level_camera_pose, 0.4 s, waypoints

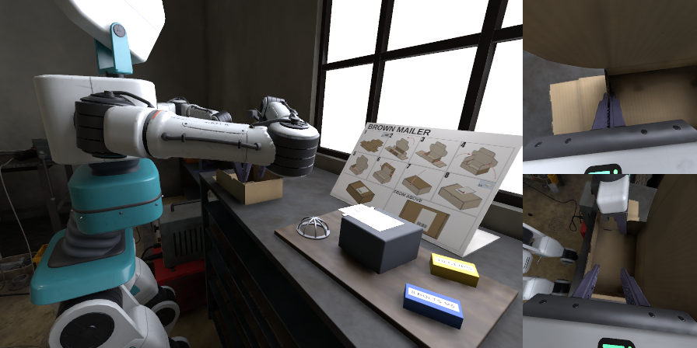R -26 240 806, -23 88 41, 87 -1 50, 51. L -79 307 959, 28 95 14, 51 -2 -86, 2. Base. Camera 324, 0 28 96, 100 -1 0
R494560451477588541587499550051 L480577490528595514551498414002 B500500500

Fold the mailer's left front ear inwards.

R494576452477589541587500549051 L479581491525596515552500415000
